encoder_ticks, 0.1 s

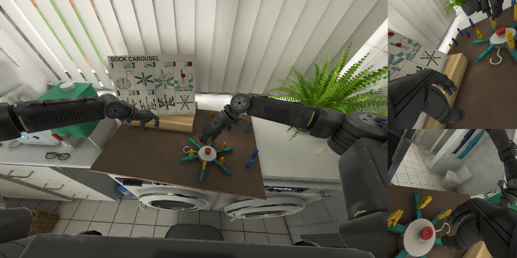R joints 84 39 -96 97 121 -57 -76, 463 -45 125, 8 13 -99, -46 88 8, 26, tips 12 20 104, 19 59 105, 6 59 106, -8 34 56, -18 32 50. L joints 103 60 -121 106 93 -33 -2, 526 222 123, 0 0 -100, -71 70 0, 36, tips 12 -15 104, 20 -63 105, 6 -64 105, -8 -34 55, -18 -33 50. Torso joints 806. Base. Head 2 49. Camera 134 8 583, 65 2 -76, 4 -100 0
2999,2493,959,3151,3428,1400,1186,26,12,20,104,19,59,105,6,59,106,-8,34,56,-18,32,50,3224,2732,674,3251,3105,1674,2022,36,12,-15,104,20,-63,105,6,-64,105,-8,-34,55,-18,-33,50,806,0,0,2048,2074,2608

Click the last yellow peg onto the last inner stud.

2999,2501,960,3160,3428,1401,1185,26,12,20,104,19,58,105,5,59,105,-8,34,55,-18,32,50,3229,2732,672,3259,3093,1673,2038,35,13,-15,104,20,-63,105,6,-63,105,-8,-34,55,-17,-33,49,806,12,21,2028,2073,2608
